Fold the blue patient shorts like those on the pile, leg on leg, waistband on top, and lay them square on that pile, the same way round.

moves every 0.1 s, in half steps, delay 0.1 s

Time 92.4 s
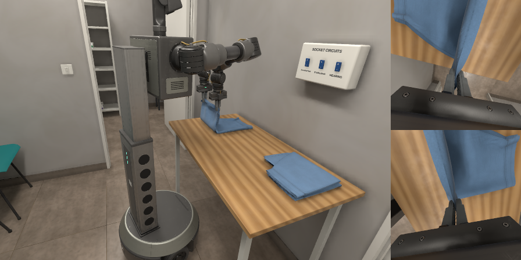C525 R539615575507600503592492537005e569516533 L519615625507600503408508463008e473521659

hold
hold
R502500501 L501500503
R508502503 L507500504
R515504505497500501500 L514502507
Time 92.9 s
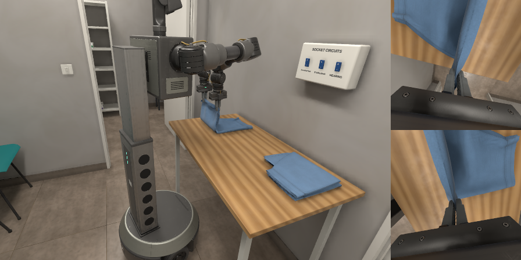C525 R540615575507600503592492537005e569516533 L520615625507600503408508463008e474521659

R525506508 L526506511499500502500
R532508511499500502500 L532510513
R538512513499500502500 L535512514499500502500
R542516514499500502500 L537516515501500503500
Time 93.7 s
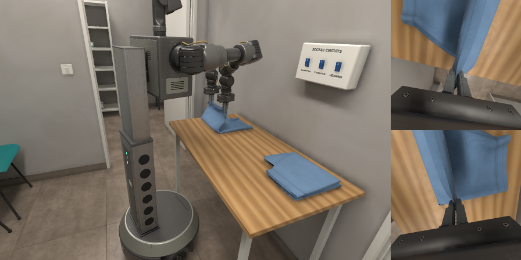C525 R556622582503600502593496538005e571520531 L536622631503600501407503463008e483526653

R542530514 L539528515499500502500
R542530514499500502500 L537530515499500502500
R538532513497500501500 L535532516499500502500e532518469
R537534515497500503500 L533532515499500502500
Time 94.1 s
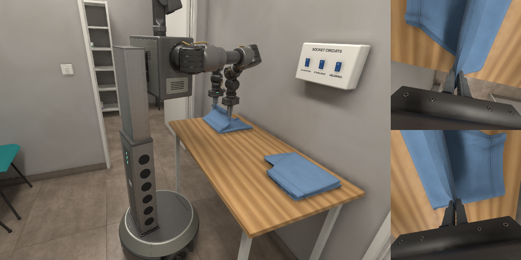C525 R564629585501600500593499538005e570526533 L544629635501600500407501463008e489530647

R534536512 L532534513499500502500
R534536512 L530536512
R530536510 L530536512
R528536510 L526536511502500501500
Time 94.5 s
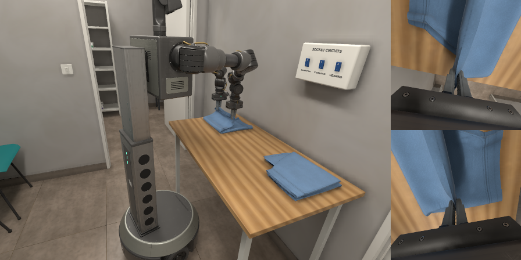C525 R570636588500600500593500538005e567533536 L550636637500600499407500463008e495537639

R525536508 L522536510
R521536507 L518536508
R517534506500500500500 L514532507
R514532503 L513530506
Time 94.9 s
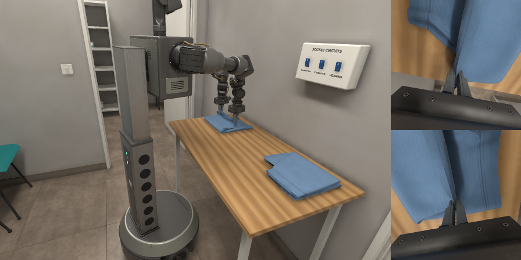C525 R575644589500600500593500538005e563540539 L554643639500600500407500463008e500544630

R509526503e486534504 L507528504
R506522500e489532502 L506522502
R503514499
hold
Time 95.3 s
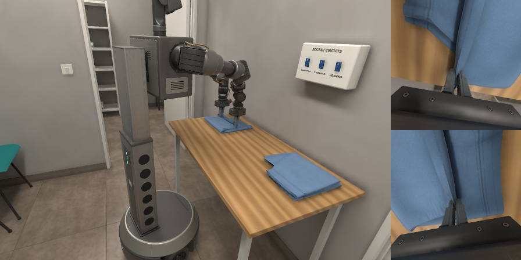C525 R576648590500600500593500538005e561546539 L555648639500600500407500463008e502549625

L497500501
hold
hold
R503500499500500500510 L502500501500498500510
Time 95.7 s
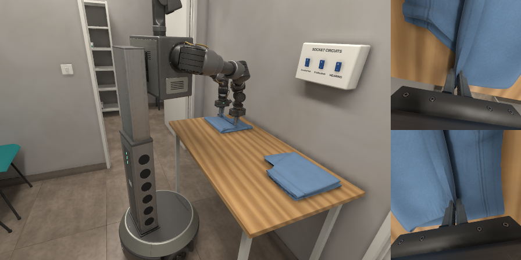C525 R576648590500600500593500538005e561546539 L555648639500600500407500463008e502549625

R503498499501500498525 L502498501501498498522
R503496499 L502496501
R502496501501500498530 L502494501501500498530
R501496503 L502496501
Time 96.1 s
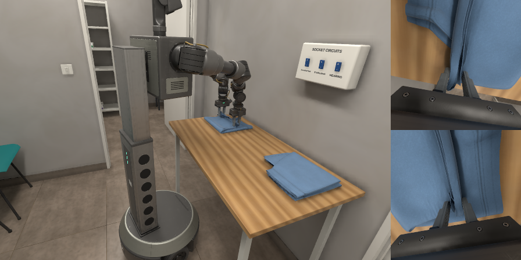C525 R577648590501600501593499538045e562545539 L556647640502600501407502462045e501548626

R502496501501500498516 L502496501501500498516
R502496501501500496500 L502496501
R502492501 L502492501501500496500
R499480502501500496500 L502480501
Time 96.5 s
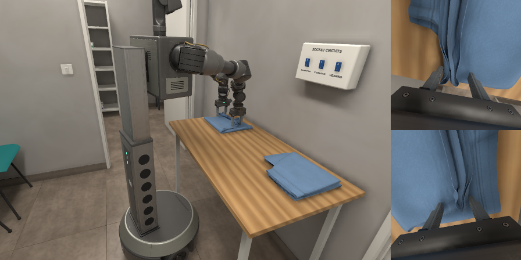C525 R577647590503600501593497538059e563544538 L556647640503600501407503462060e500547628

R500466500 L500466500501500496500
R498458499501500496500 L498458499504500495500
R498458499501500496495 L497458497502500494495
R487468494501500498500 L487468494
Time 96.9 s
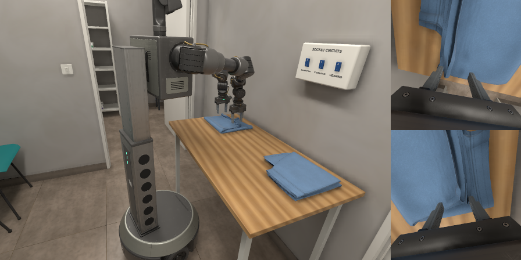C525 R577639590506600502592494538059e566538536 L556639640506600503408507462060e497540636

R476476490501500498491 L477478492500500500491
R470482488500500500500 L472482490
R472484490 L472482488
R484490492 L482490492
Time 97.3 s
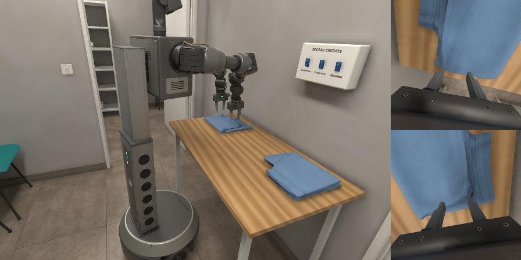C525 R572634588507600503592493538050e569534533 L551634638507600503408507462051e492536642

hold
R500500500
hold
R498502499
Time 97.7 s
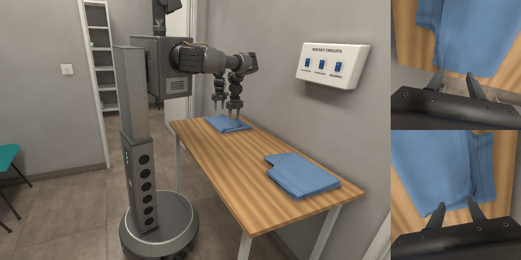C525 R571634588506600503592493538050e569534533 L550634637506600503408507462051e492536643

R492502497 L493500496
R485502495501500498503 L489502490500500500503e496496505
R476504490 L481504483501500498500e489496513
R468508487501500498504 L474506478501500498504e483498518
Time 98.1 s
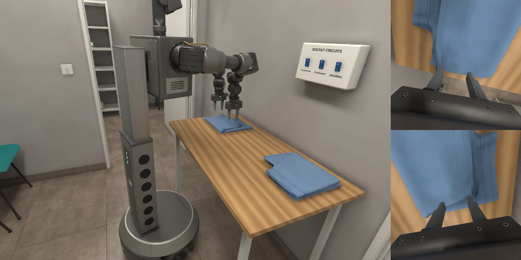C525 R568635587507600503592492538050e570534533 L548635635507600503408508462054e491535644

R459510484501500498500 L467508472501500498500
R451510481501500498507e500500500 L462512468501500496503
R448512478501500496500 L457512466501500496500
R448512478 L455512464
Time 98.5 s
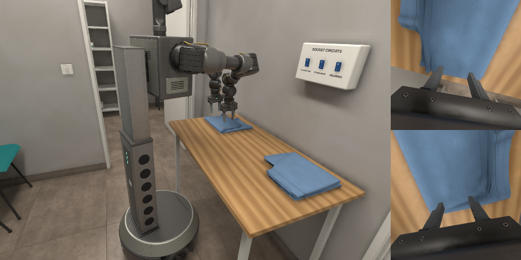C525 R557637582510599504592490538057e570535532 L538637628510599504408510462058e486536649

R446512477501500498500 L456512462501500498500
R450510481501500498504 L460512463501500496504
R455510483501500498500 L464510469
R463510485501500498500 L469510474501500498500
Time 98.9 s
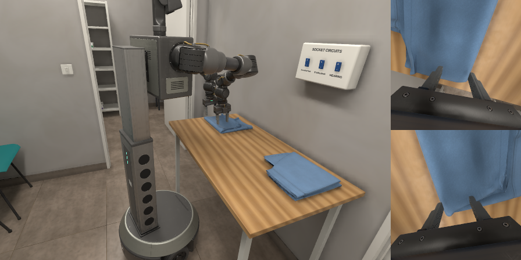C525 R548639578511599504592488537061e569538533 L531639621511599505408512463062e483539651

R472508488501500498500 L477508481
R484506492 L487506489
R493510496 L496508494
R498514499 L499514497e503504497
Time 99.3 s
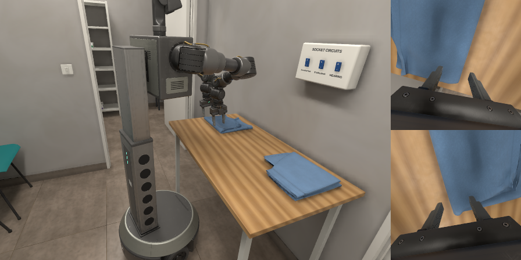C525 R544641577512599505592487537061e568540534 L528641618512599505408513463062e482541651

R500516500 L500518500
R500516500 L499516502
R500516500 L500516500
R500518500 L501518498
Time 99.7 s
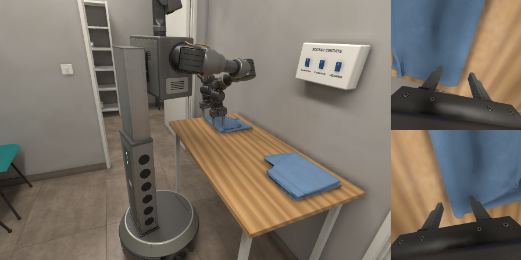C525 R544645577512599505592487537061e567543534 L528645618512599505408513463062e482543651

R500518500 L501518498
R498518499 L500516500
R500516500 L498516499
R500516500 L498516499
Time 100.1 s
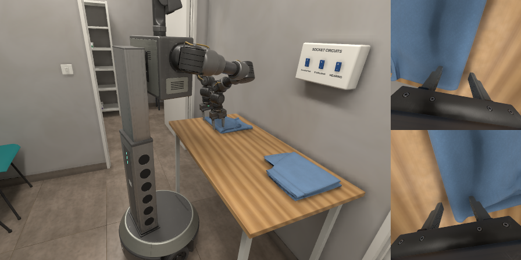C525 R544649577512599505592487537061e566546534 L528648618512599505408513463062e482546650

R500516500e494506504 L500518500
R498516499 L500516500
R500510500 L500510500
hold
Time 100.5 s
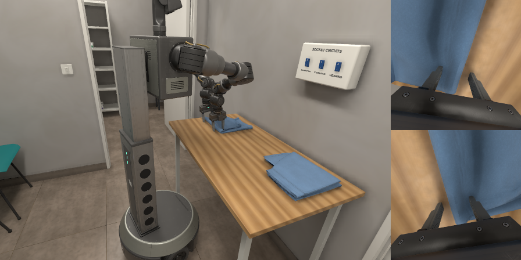C525 R543651577512599505592487537061e565547534 L528651618512599505408513463062e482548649

hold
R502504501501500498496 L502504501501500498496
R504504501501500498491 L504504501501500498491
R508504503501500498500 L506504502501500498500
